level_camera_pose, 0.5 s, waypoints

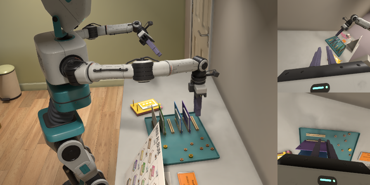R 241 826 1260, 0 100 1, 6 1 -100, 24. L 80 710 1758, 49 46 -74, -43 -61 -66, 22. Base. Camera 1761, -3 49 87, 100 6 0
R560706565500600501506501400024 L520678690549546426457439434022 B500500500

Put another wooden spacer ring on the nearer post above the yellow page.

R563723547500600500494500400024
